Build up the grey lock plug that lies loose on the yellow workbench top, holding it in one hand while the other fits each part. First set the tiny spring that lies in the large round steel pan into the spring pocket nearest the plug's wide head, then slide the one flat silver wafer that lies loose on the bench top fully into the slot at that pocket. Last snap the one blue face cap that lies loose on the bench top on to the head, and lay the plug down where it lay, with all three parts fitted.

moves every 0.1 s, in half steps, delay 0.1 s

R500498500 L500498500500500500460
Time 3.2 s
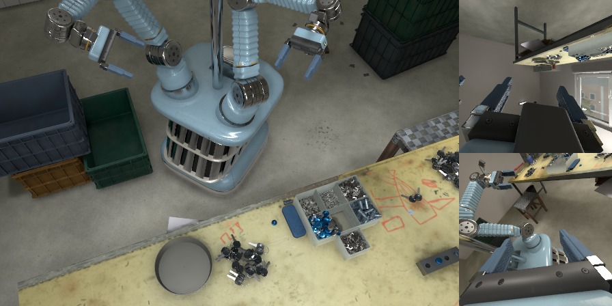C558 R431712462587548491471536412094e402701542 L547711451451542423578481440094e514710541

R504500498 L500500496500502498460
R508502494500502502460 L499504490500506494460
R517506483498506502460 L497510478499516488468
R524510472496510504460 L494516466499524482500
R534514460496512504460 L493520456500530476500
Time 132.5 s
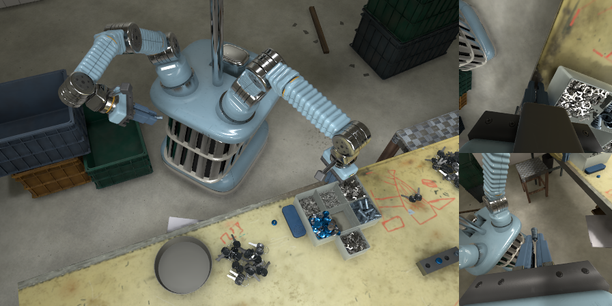C558 R445728420573567512516499401011e416713489 L578757384501600501550500414006e527703447

hold
hold
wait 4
L500498500500498498500
hold
L500500500
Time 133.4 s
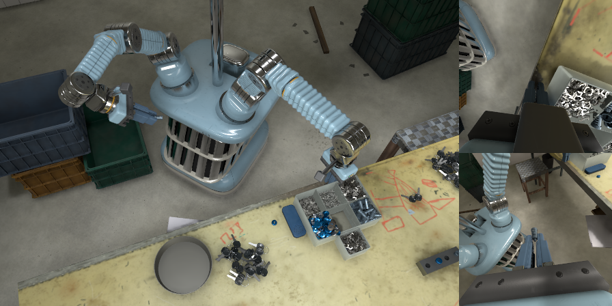C558 R445728420573567512516499401011e416713489 L578758384502600501551500414006e527703447

L498500502
L498500502
L498500502
hold
L498502502
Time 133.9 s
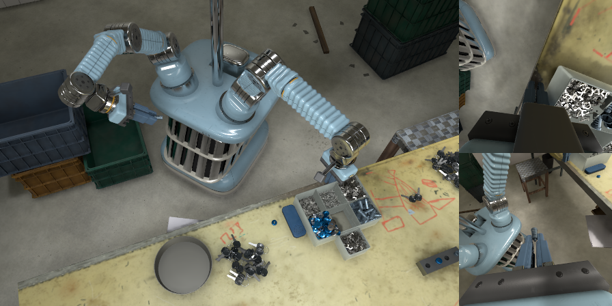C558 R445728420573567512516499401011e416713489 L578758384502600501551500414006e527703447

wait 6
L498498502
L498496502
hold
hold
hold
hold
L500498504
L500500504
hold
hold
hold
hold
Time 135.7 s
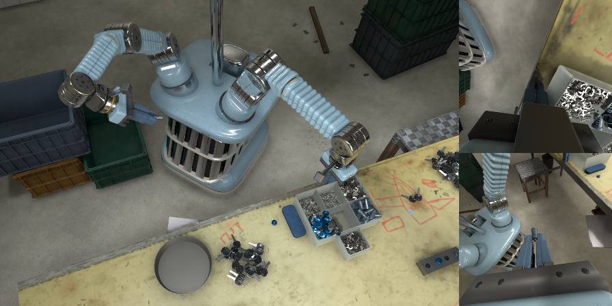C558 R445728420573567512516499401011e416713489 L578758384502600501551500414006e527703447

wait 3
L500500504500500500497
hold
hold
L500502500500500500507
hold
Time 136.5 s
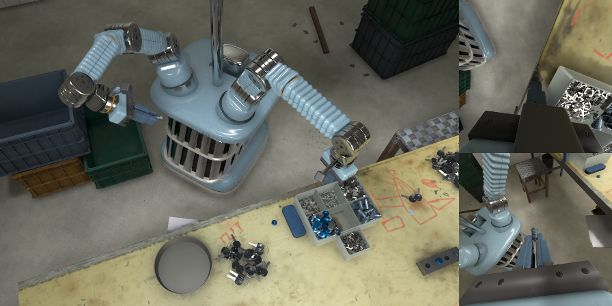C558 R445728420573567512516499401011e416713489 L578758384502600501551500414000e527703447

hold
hold
hold
L500498502500500498504
hold
hold
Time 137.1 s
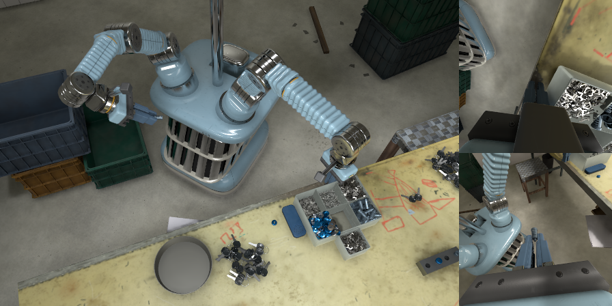C558 R445728420573567512516499401011e416713489 L578758384502600501551500414006e527703447

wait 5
L498500504
hold
hold
L500500502
hold
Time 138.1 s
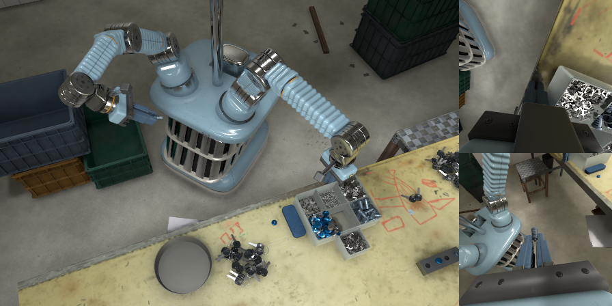C558 R445728420573567512516499401011e416713489 L578758384502600501551499414006e527703447

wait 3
L500498502
L500496502
L498494504498498500500
L498494504498494500500
hold
L500498504
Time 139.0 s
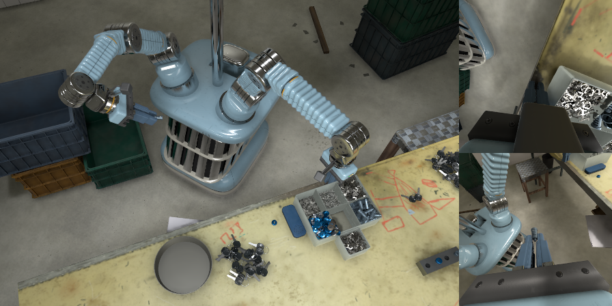C558 R445728420573567512516499401011e416713489 L578758384502600500552499415006e527703447

L500500504
hold
L500500502
hold
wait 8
L500502502
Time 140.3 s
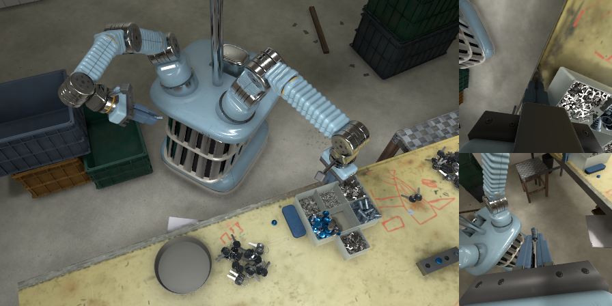C558 R445728420573567512516499401011e416713489 L578758384502600500553499415006e527703447

hold
hold
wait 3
L500500502
L500496502
hold
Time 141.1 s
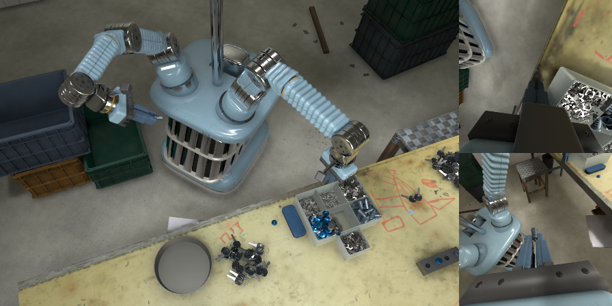C558 R445728420573567512516499401011e416713489 L578758384502600500553499415006e527703447

L498494502500500500504
hold
hold
hold
hold
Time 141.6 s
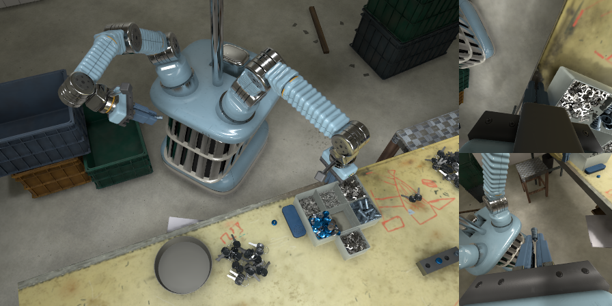C558 R445728420573567512516499401011e416713489 L578758384502600500553499415007e527703447

hold
L500498502
L500500502
L500502502
hold
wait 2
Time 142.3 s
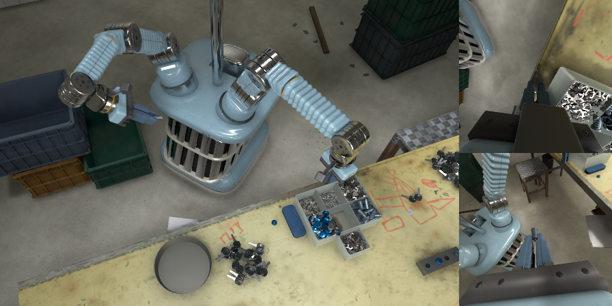C558 R445728420573567512516499401011e416713489 L578758384502600500553499415010e527703447

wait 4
L498500502500500500497
hold
L500500502500500500497
hold
hold
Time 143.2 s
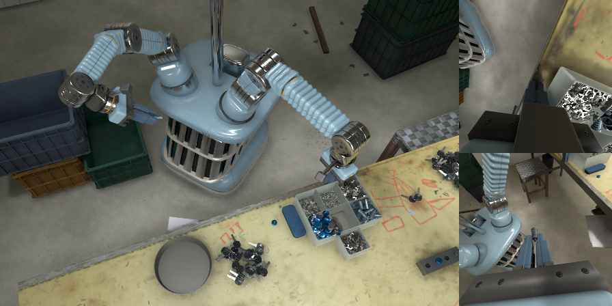C558 R445728420573567512516499401011e416713489 L578758384501600500553499415005e527703447

L500500502500500498508
hold
hold
L498500502500500500508
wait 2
L498496502
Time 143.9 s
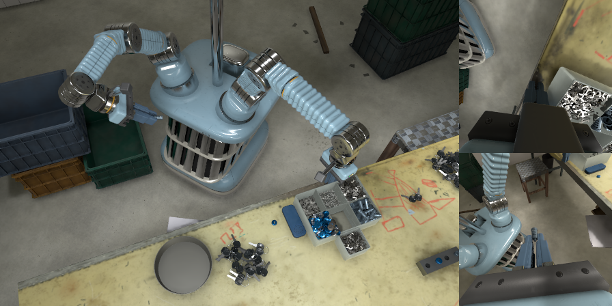C558 R445728420573567512516499401011e416713489 L578758384502600500553499415005e527703447

L498492504
L498482506
L499474510
L497474510
L497478508
L498486506
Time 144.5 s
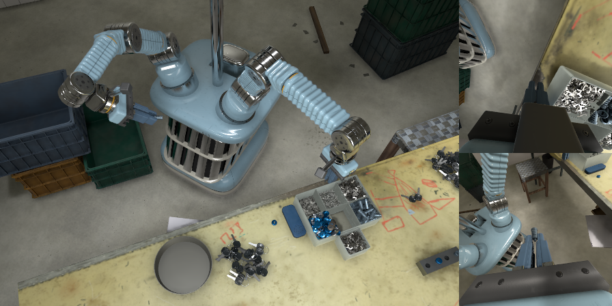C558 R445728420573567512516499401011e416713489 L577755386502600500553499415005e527702449

L498492504
hold
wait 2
L496490504
L491484509
L481474515
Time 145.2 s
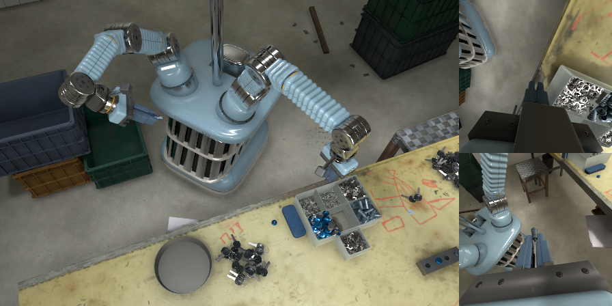C558 R445728420573567512516499401011e416713489 L577753386502600500553499415005e527701449

L475468520500502502500
L467466516498510506500
L464470508497518510500
L460478499493526514500
L459484491491530519500
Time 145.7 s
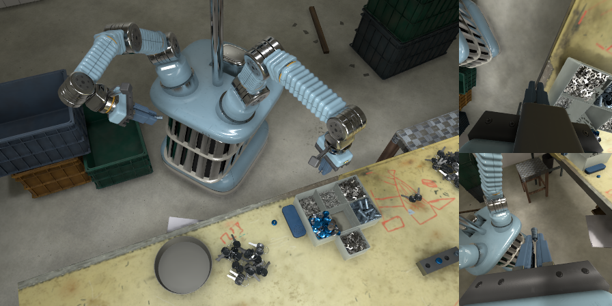C558 R445728420573567512516499401011e416713489 L571747389499600499548500412005e527698455

L457488489489534521500
L457488489489534521500
L457486491489536519500
L459486491489534519500
L457486491489534519500
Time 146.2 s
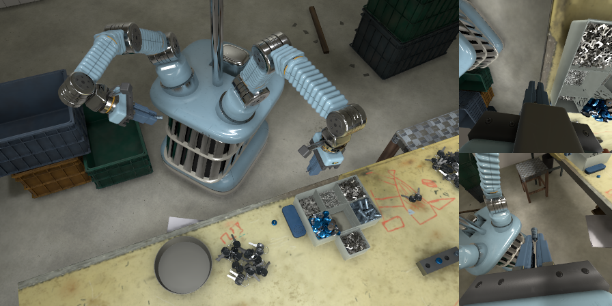C558 R445728420573567512516499401011e416713489 L561745386482598494523498403005e532697459

L455486491489534521500
L453486491485534519500
L453486493483532519500
L452486495481532519500
L450486495481532519500
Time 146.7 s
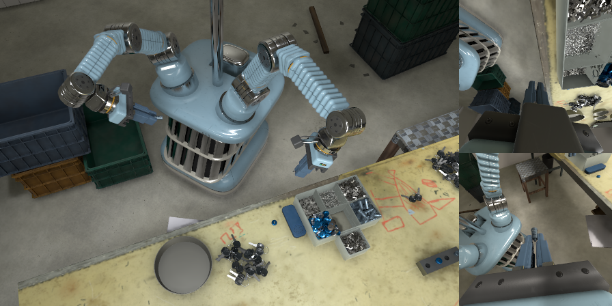C558 R445728420573567512516499401011e416713489 L550742383465593491496489401005e536697460

L452486497481532517500
L452486497479530517500
L450484497479530517500
L450484497479530519500
L452484497479530517500
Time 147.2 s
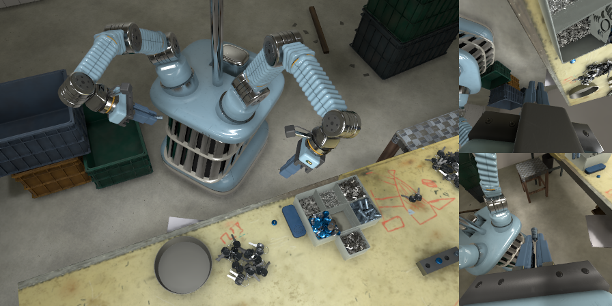C558 R445728420573567512516499401011e416713489 L538739381449585488473471408005e540697463

L452484499477528517500
L450484501475528518500
L450484503473526518500
L450484505471526518500
L450482505471524516500
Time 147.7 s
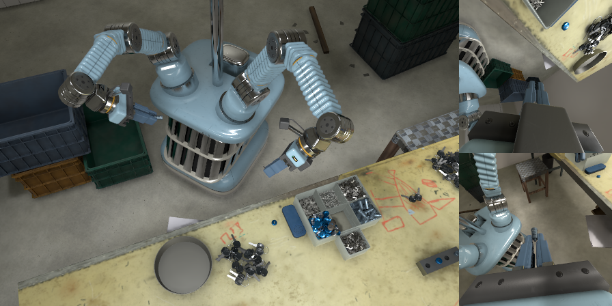C558 R445728420573567512516499401011e416713489 L527737381434574487458450424005e543697465

L450482505473524516500
L450482505473524516500
L452484505471524518500
L452482507469522516500
L452482509469520516500
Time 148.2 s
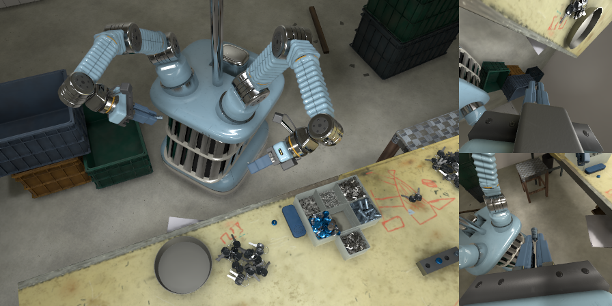C558 R445728420573567512516499401011e416713489 L515733381422561486454428448005e547697469

L455480513467518516500
L455482513467518516500
L455482513467518516500
L455482513467518514500
L459484513471516514500
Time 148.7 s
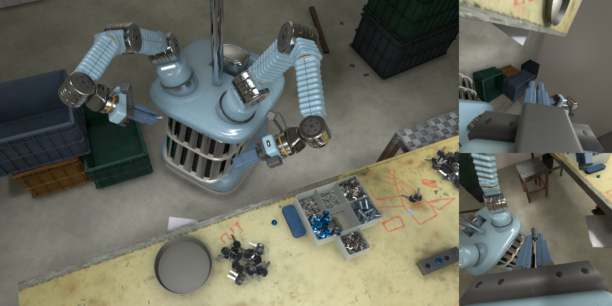C558 R445728420573567512516499401011e416713489 L504730383412546485458412477005e551697472

L469486510477512511500
L478490507484508507500
L488492505
L496494504
L500496502498500500500
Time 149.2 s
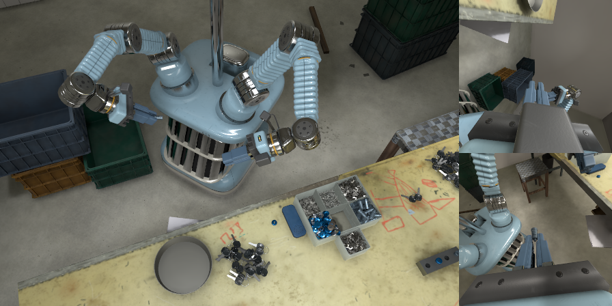C558 R445728420573567512516499401011e416713489 L497728385408536486464407496005e552698473

hold
L500496502
hold
L496496504498500502500
L490494507494502502500
L483490511484504505500e520506507
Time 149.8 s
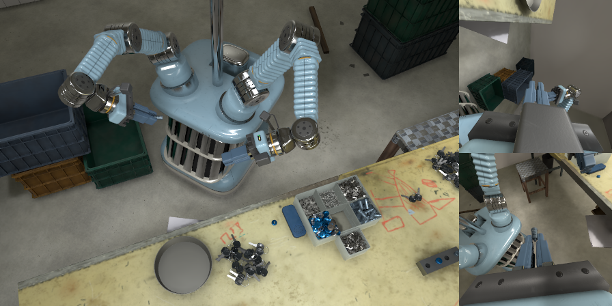C558 R445728420573567512516499401011e416713489 L497728385407535486465406498005e552698473

L473486518475506510500
L465484520467508512500
L459484523465510512500
L457482523463510512500
L457482525463510514500
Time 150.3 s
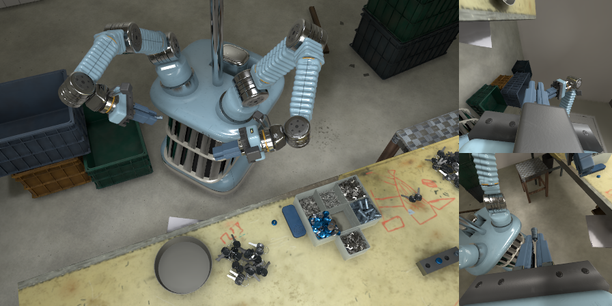C558 R445728420573567512516499401011e416713489 L489725389404524485473406522005e559700476

L462482526461508514500
L462482528461506513500
L464482528461504513500
L466484530463504510500
L466486530461502511500
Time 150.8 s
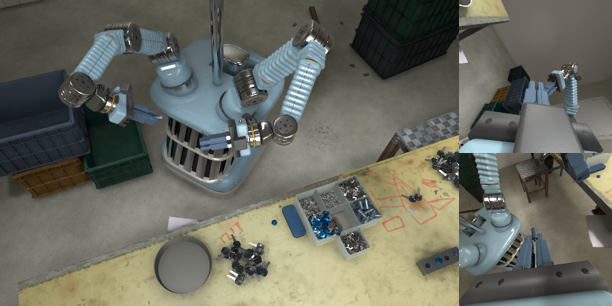C558 R445728420573567512516499401011e416713489 L480722394401508485485416552005e564702477

L466484532461502511500
L466486532461502511500
L468486534460500509500
L468488536460498509500
L468488540458496507500
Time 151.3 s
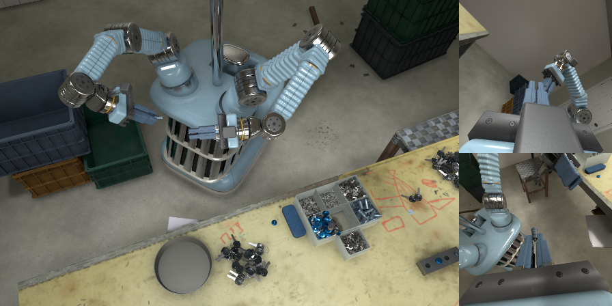C558 R445728420573567512516499401011e416713489 L472719402401495486492436577005e570706477

L470488540460496507500
L470488540460496507500e529526490
L470490540460494507500
L471492542460492505500
L471492544458492503500
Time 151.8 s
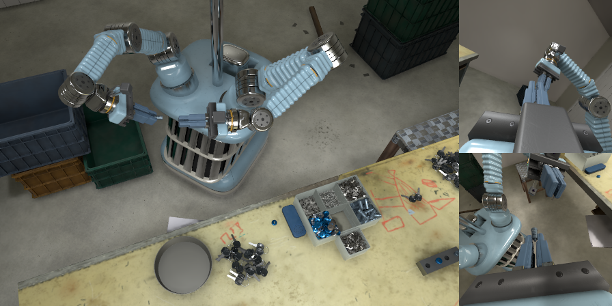C558 R445728420573567512516499401011e416713489 L465717411402484485492464593005e577712476

L471492544460492501500
L469494542462492500500
L468496540466492500500
L468500532472494500500
L467504518482496499500
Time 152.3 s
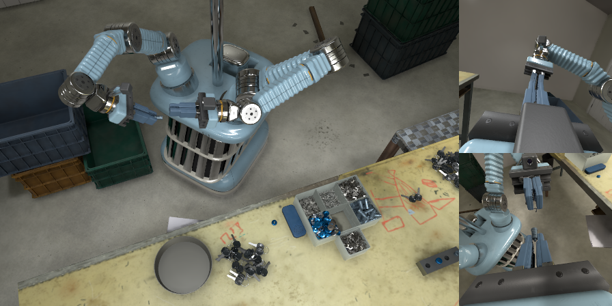C558 R445728420573567512516499401011e416713489 L457716420404478484485494599005e579715474

L470508508490498501500
L474510502
L484508501e479488489
L490504501
L496502502
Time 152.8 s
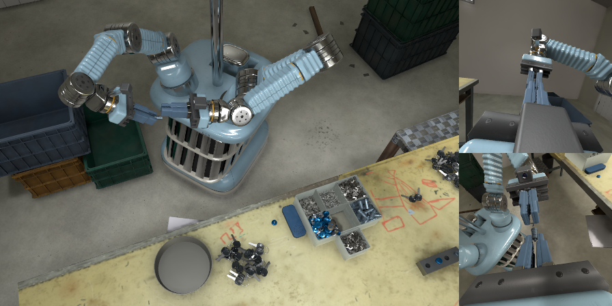C558 R445728420573567512516499401011e416713489 L451719421404477484484500599005e573710472

hold
hold
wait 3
R500498502500500500495
hold
hold
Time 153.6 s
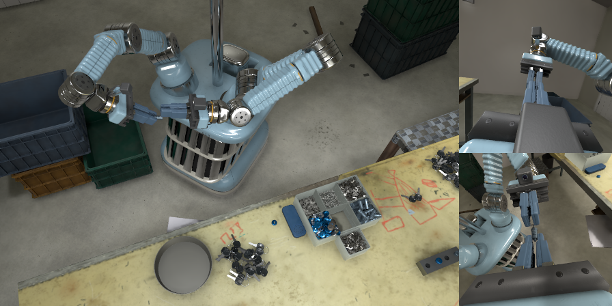C558 R445728420573567512516499401010e416713489 L451719421404477484484500599005e572709472

hold
R498496504
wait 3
L500500502
L500502502
L498504502
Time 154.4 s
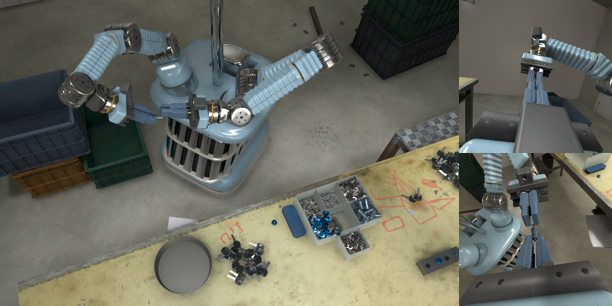C558 R445728420573567512516500401010e416713489 L451720421404477484484500599005e572709472

L498502502
hold
hold
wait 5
L498500504
hold
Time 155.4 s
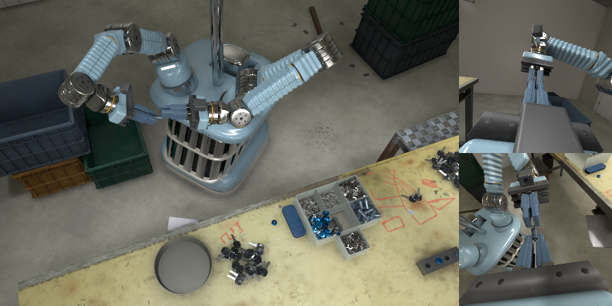C558 R445728420573567512516500401010e416713489 L451721421404477484484500599005e572709472

L498502502
hold
L498500502
hold
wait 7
R500496502
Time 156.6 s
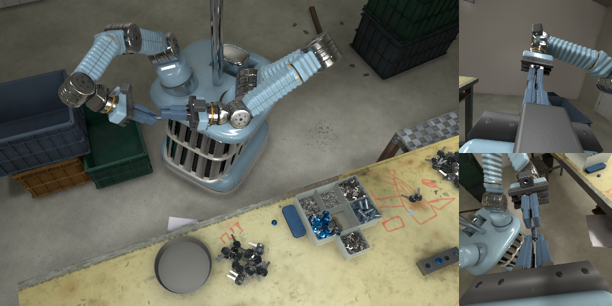C558 R445729420573568512516500401010e416713489 L451721421404477484484500599005e571709471

L498498502
hold
hold
hold
hold
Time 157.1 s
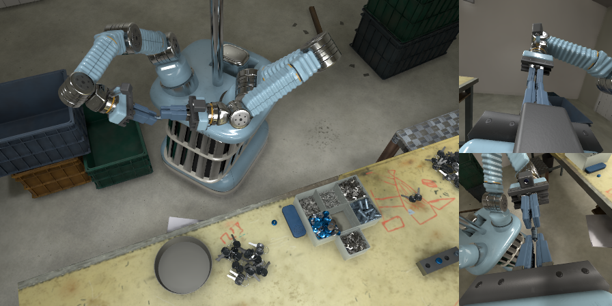C558 R445729420573568512516500401010e416713489 L451721421404477484484500599005e571708471

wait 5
L496498502
hold
hold
hold
hold
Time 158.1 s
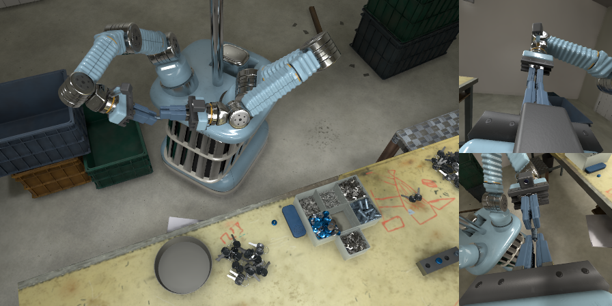C558 R445729420573568512516500401010e416713489 L450721421404477484484500599005e570708471

hold
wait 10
L498498502
hold
hold
hold
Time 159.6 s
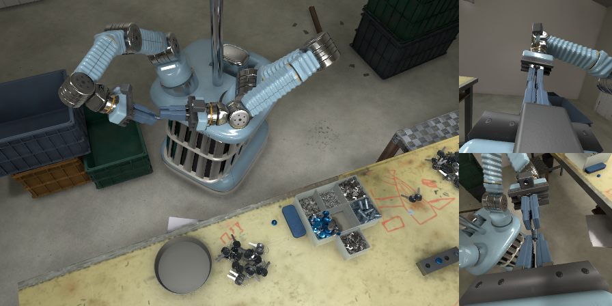C558 R445729420573568512516500401010e416713489 L450721421404477484484500599005e570708471

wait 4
L498496504
L498494504
hold
hold
hold
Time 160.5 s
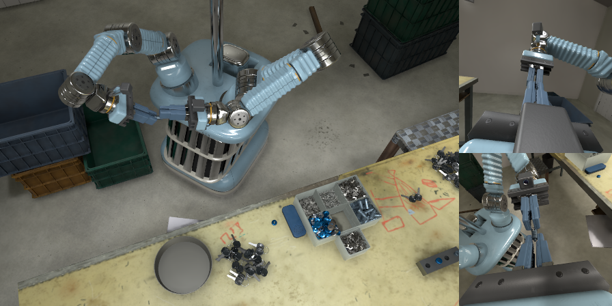C558 R445728420573567512516499401010e416713489 L450721421404477484484500599005e570708471

hold
hold
L498496502
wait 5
L500498502
L498500502
hold
L498500502
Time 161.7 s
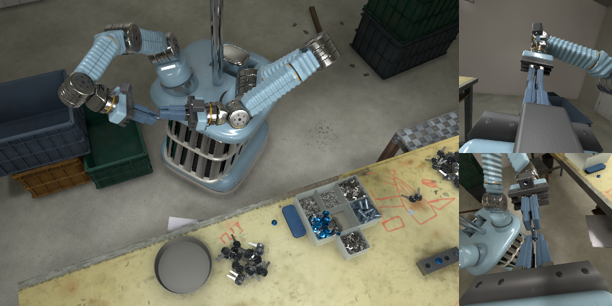C558 R445729420573567512516500401010e416713489 L450721421404477484484500599005e570708471

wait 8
L500498502
hold
L502498504
hold
L502498504
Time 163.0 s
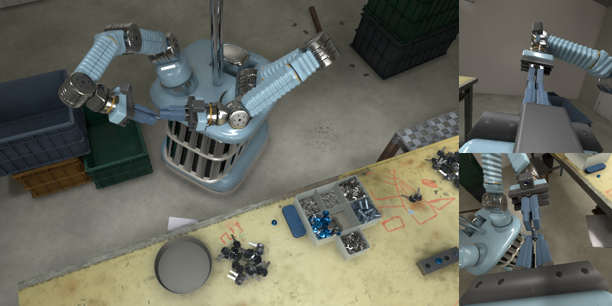C558 R445729420573567512516500401010e416713489 L450722421404477484484500599005e570708471

hold
hold
L500498502
hold
hold
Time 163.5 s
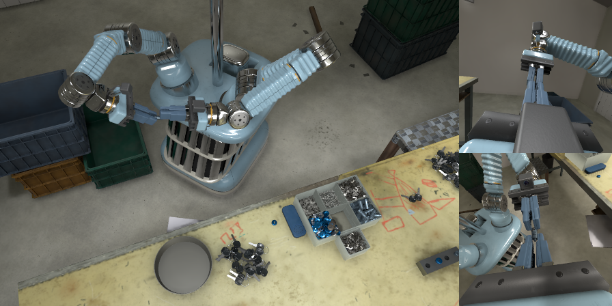C558 R445729420573567512516500401010e416713489 L450722421404477484484500599005e570708471

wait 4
L500498502
L500500502
hold
hold
L500498504
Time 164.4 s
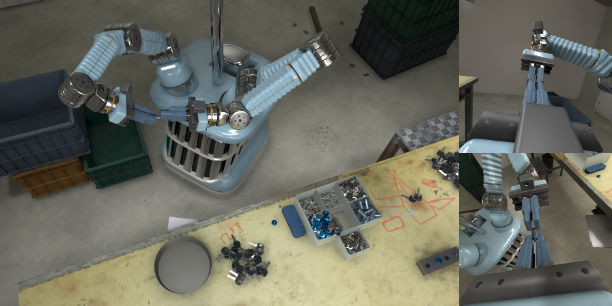C558 R445729420573567512516500401010e416713489 L450722421404477484484500599005e570708471

hold
hold
hold
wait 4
L500498502
hold
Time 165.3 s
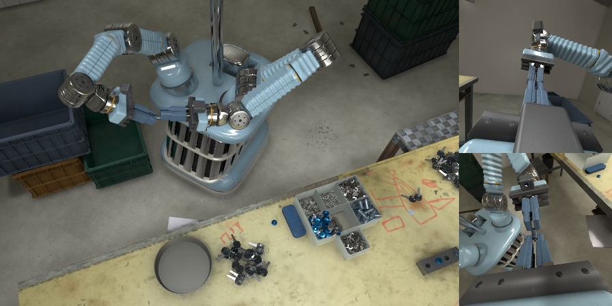C558 R445728420573567512516500401010e416713489 L450723421404477484484500599005e570708471

L498498502500500500510
L498498504500500500505
hold
hold
L500496502
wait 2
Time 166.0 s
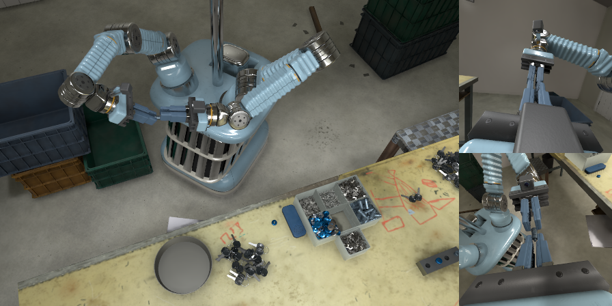C558 R445728420573567512516500401010e416713489 L450723421404477484484500599010e570708471

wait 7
L500494502
L502488504500500498497
L504484504
L504482504500500494500
L500484504501500486500
